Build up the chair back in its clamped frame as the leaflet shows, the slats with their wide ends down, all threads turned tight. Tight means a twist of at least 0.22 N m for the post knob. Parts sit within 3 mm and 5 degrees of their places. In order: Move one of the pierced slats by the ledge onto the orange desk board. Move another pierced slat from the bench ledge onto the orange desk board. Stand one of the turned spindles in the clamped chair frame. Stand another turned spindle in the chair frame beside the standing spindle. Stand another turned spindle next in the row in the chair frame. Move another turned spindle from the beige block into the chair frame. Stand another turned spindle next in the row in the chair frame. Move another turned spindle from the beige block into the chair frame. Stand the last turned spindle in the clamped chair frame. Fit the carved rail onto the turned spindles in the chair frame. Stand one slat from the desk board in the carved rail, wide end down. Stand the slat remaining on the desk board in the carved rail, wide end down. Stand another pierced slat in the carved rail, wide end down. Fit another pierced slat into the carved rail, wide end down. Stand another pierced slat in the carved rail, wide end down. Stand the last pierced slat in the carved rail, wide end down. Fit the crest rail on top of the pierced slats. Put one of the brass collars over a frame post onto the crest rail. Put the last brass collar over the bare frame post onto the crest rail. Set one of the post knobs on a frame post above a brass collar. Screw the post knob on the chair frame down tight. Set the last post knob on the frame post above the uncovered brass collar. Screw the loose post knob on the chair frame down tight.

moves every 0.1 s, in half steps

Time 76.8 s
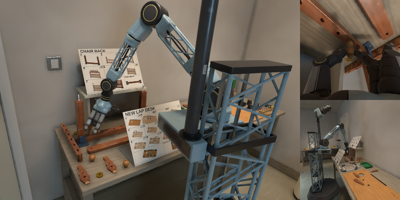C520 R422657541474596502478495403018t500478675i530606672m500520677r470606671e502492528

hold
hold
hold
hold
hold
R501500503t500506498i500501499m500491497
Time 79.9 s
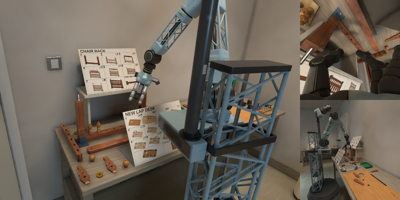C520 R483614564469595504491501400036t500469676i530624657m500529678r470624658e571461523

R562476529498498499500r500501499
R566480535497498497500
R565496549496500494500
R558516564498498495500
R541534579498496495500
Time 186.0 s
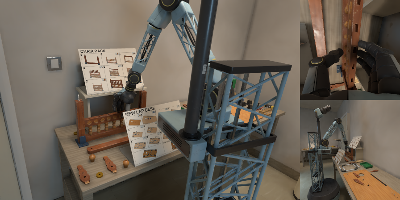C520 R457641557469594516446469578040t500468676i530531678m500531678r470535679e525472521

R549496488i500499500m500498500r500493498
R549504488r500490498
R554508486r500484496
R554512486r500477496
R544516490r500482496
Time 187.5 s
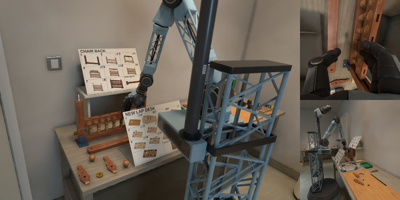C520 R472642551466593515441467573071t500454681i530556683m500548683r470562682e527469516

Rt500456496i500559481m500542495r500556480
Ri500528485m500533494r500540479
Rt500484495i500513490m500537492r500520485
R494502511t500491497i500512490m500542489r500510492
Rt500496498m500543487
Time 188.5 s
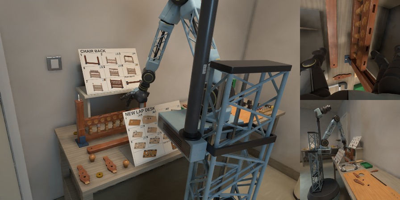C520 R476637554469594515445469578134t500417676i530624657m500575678r470622659e538465519

R511474506t500511500m500489500
R509472505498500499500t500510500m500489500
R511472506t500507500m500489500
R512472507t500507500m500488500
R511472506t500507500m500488500
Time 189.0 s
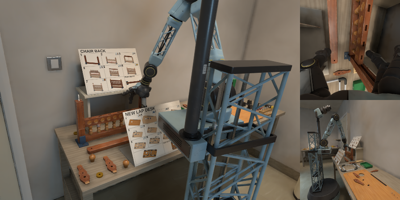C520 R479629556469594515445470578105t500430676i530624657m500558678r470622659e552462521

R511470506498498499500t500508499m500488500
R514468507t500509500m500488495
R514466507t500510500m500488490e550492497
R513468505498500499500t500510500m500489485e542490490
R513468505t500510500m500490487e538490488
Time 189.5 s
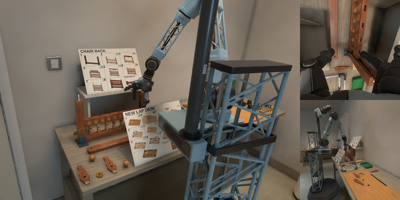C520 R483620557470594514444471578073t500442676i530624657m500539669r470622659e565460521

R520464509496500501500t500509499m500490491e542490483
R526460511496502501500t500510495m500497496
R525458513496502499500t500511490m500498499
R527460514496504499500t500511486m500498500e533488467
R536462517494506500500t500510486e526486456
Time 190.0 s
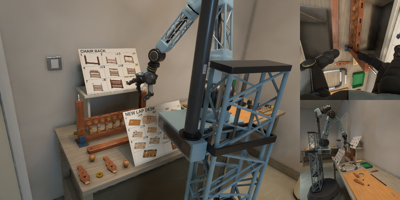C520 R489609561471595512446473580049t500458668i530624657m500531660r470622659e576457514

R544460520494510500500t500510490e524484451
R553462524491512501500t500506499i500500501m500496499r500502498e517484449
R569470532489518500500t500496504i500501500m500499500e504486448
R584478539485526499500t500497500e501490458
R592492544485532501500t500501498
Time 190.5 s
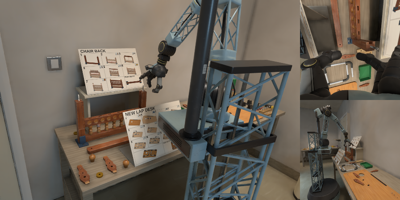C520 R506600568472596508459481589041t500464661i530625656m500528660r470622660e579453500

R596510546485534501500r500503497
R596524541484536498500
R594532541484536498500t500503499
R592538540484536498500t500503500r500505496
R593538542484536496500
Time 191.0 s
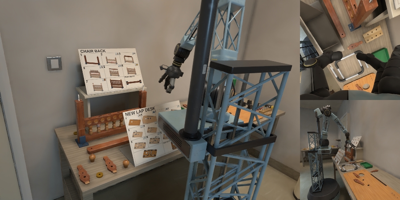C520 R532607580473596502491496600037t500468658i530625657m500528660r470622660e588455508

R591538542486536497500r500504497
R590538539486536497500r500501499
R592538540487538495500
R591538542485538495500e534524547
R591536542485536495500e536528547
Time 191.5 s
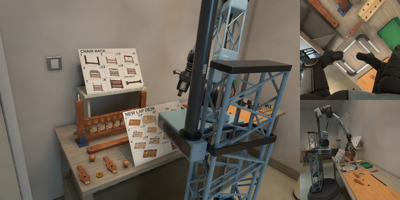C520 R558617591474597497526510596036t500469658i530625657m500528660r470623658e598461521

R593536542487536495500r500502498e532528546
R591538542488536493500e530528547
R589538541488536493500
R591538544488538493500
R591538542488538493500
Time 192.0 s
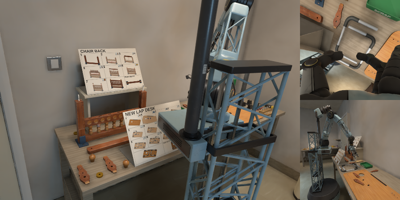C520 R583628602476597492558520579036t500469658i530625657m500528660r470623659e607470534

R591538542488536493500
R591538542486536493500
R591538542486536493500
R589538541488536493500
R591538542488536491500e527548544
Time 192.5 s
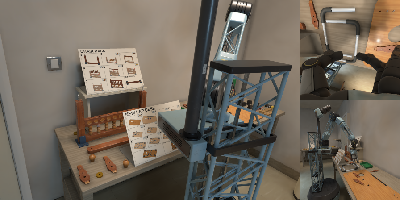C520 R608638613478597487582525551036t500469658i530625657m500528660r470623659e614482548

R591538542488536491500
R591538542488536491500
R591538542489536490500
R591538542489536490500
R591538542488538491500
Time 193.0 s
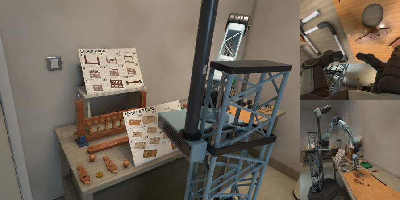C520 R634649624480597483596523517036t500469658i530625657m500528660r470623659e621497561

R591540542489536490500
R592540540489536490500e527572542
R591538542489536490500e528578540
R594538541489536490500e526584539
R592540540490536488500e525588537
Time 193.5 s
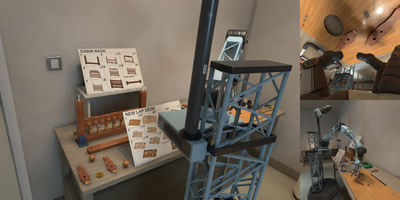C520 R659659635482596478597514480036t500469658i530625657m500528660r470623659e628519572

R590538539490536488500e526592533
R583536536491532488500e526592529
R575532534491528490500e526594522
R564528528493524491500e524586515
R555524524495522492500
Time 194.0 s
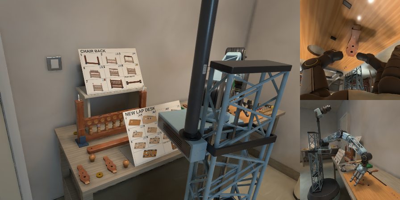C520 R681668645484595474588502452036t500469658i530625657m500528660r470623659e636545580

R544518518496518492500
R535514515498512495500
R521508508499506497500
hold
hold
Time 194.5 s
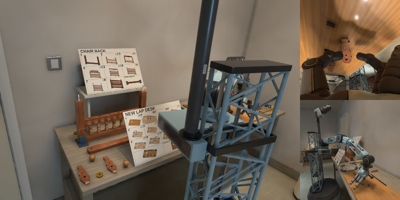C520 R689672648485595473582497443036t500469658i530625657m500528660r470623659e639557580

hold
R495518509501498498500
R493536514501494498500
R490540516500492500500
R494530511
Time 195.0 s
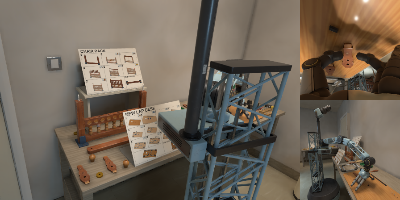C520 R687678651486595472584497447036t500469658i530625657m500528660r470623659e639563582

R496514505500498500500
hold
R500500500i500502498
Ri500499500
hold
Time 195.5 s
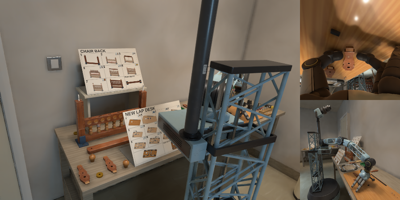C520 R687680651486595472585497447036t500469658i530625656m500528660r470623659e638566582

R500502500i500498502
R500506500i500497503
R500500500500500500500i500498502
Ri500499500
Ri500499500
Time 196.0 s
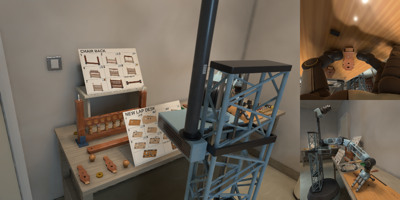C520 R687679651487595472585496447035t500469658i530622659m500528660r470623659e638565582

Ri500499500
Ri500498501
Ri500505494
Rt500501500m500499500r500502498
Rt500504500i500505495m500496500
R498502499501500503500t500508500m500492500
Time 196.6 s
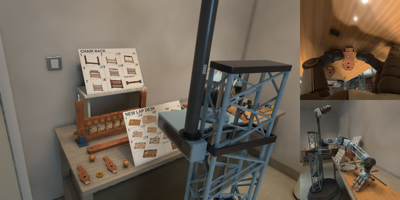C520 R687679651488595472585495447032t500471658i530622660m500526660r470622659e638565582

Rt500511500i500503497m500490500
Rt500511500m500490500
Rt500498499m500499499
Rt500503496i500501499m500488493r500500499
Rt500509493i500497502m500479487r500497503
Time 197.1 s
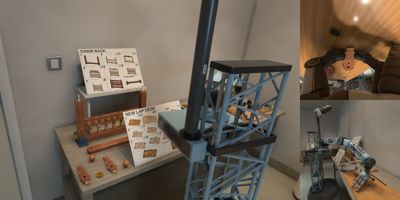C520 R687679651487595472585496447021t500475658i530621660m500519659r470620661e638565582

Rt500514491i500493505m500476485r500493505
R496490499t500513493i500491507m500480489r500493505
R487472500503498503500t500516492i500491507m500476488r500493505
R468462501509496503500i500494505m500475487r500492505
R449458501515492501500t500517491i500498501m500475486r500492505
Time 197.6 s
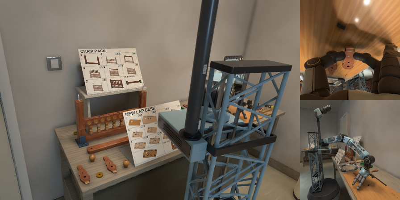C520 R682674651487596476586499449019t500476658i530609670m500519660r470609669e636556582

R432456501517490500500m500475485r500492505e455382494
R421454501519490501500i500499500r500492505e448384492
R415452501520488499500i500495503r500493504e449384482
R410448501522486497500i500494504
R404446501522486497500i500493504
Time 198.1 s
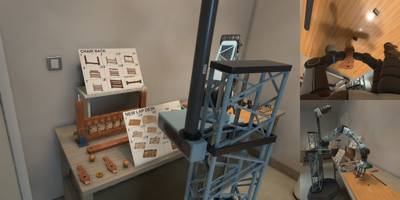C520 R660661652490599494591506460019t500476658i530604673m500519660r470599675e623524578

R402444500522488497500i500496502r500498501
R400444500522486497500
R403446499522486497500i500498500r500498501
R402446500523486496500
R404446501523486496500i500497501
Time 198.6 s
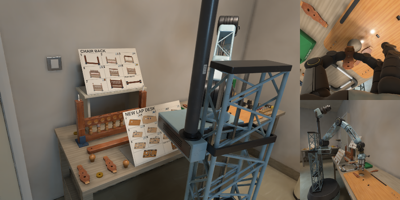C520 R633646653494599515596510474019t500476658i530599674m500519660r470598675e610498566

R404446501523486496500i500496502r500499500
R404448501524486494500
R402448500522486493500
R403448499522488493500r500498501
R406448496521488495500
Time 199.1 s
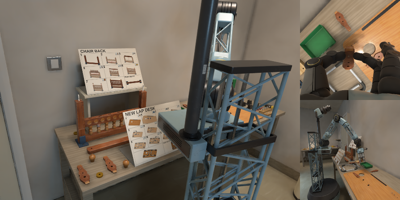C520 R607632653497594535599508489019t500476658i530595676m500519660r470596676e597482554

R403448492521486495500
R405448487519488494500
R404450482517488495500
R404450476517488495500
R408450471516488497500
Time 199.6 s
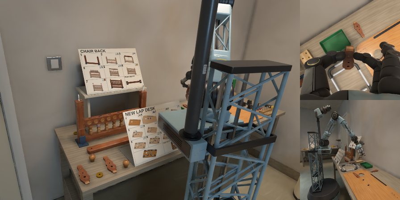C520 R581618649496586550600504502019t500476658i530595676m500519660r470595677e586470540

R409452465513488498500
R411454459513490500500
R413454453510490502500
R417454448508488503500
R418456445507488505500
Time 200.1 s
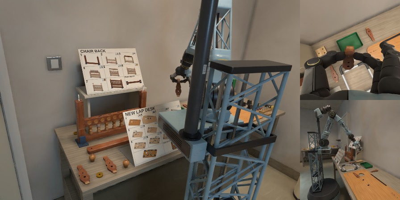C520 R557605637490581558599504512019t500476658i530595676m500519660r470595677e578461524

R419458443507490505500
R417458442507490505500
R417456442507488505500
R421456442507490505500
R419458441507490505500
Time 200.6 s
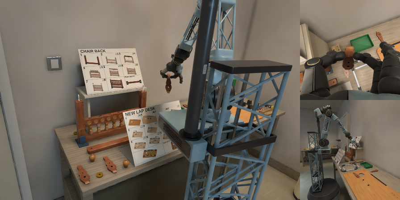C520 R534593621481576563597506522019t500476658i530595676m500519660r470595677e574454506

R417460442507490505500
R424460445507490505500
R426462445507490505500
R422462444507490505500
R419464443507490505500
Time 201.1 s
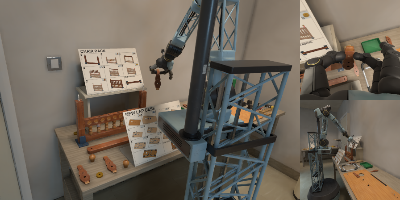C520 R513582605472570566595508531019t500476658i530595676m500519660r470595677e571451489

R417464442509490505500
R416466438511490504500
R416466438511492504500
R414468437511492506500
R415472435511490506500
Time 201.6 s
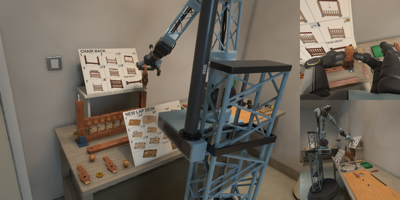C520 R490573588464562570592509539019t500476658i530595676m500519660r470595677e571450478

R417474436511490504500
R417476436513490505500
R415478435513492505500
R415480435513492505500
R415482435514492507500
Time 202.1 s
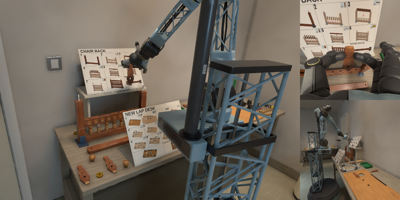C520 R467567570457551574588507547019t500476658i530595676m500519660r470595677e569450477

R415482435514492507500
R415484435513492505500
R414488432515492505500e456506527
R416496433515492505500e443510533
R404508425517492506500
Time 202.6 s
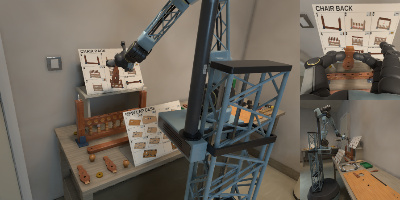C520 R446564554450540577585504553019t500476658i530595676m500519660r470595677e561452484

R398528423517492506500
R422554444513494505500
R450566463509496503500
R465582474508496503500
R471594481
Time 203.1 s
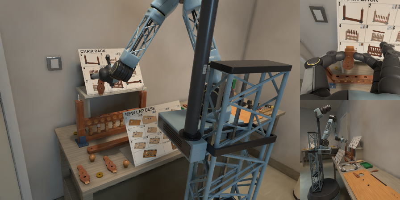C520 R428581540446531578582501557019t500476658i530595676m500519660r470595677e532462500

R484596492503498503500
R494590498
R498580499
R498568499
R500556500
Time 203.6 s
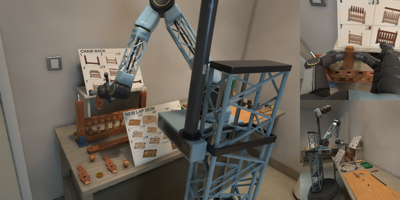C520 R426603540445529578582501557019t500476658i530595676m500519660r470595677e510477511

R502544501
R502526501
R502510501
hold
R500498500501500498500
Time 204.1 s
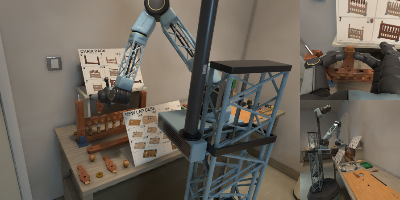C520 R426608540445529578582501557019t500476658i530595676m500519660r470595677e504482514

hold
hold
R502478501
R502452501
R503430499
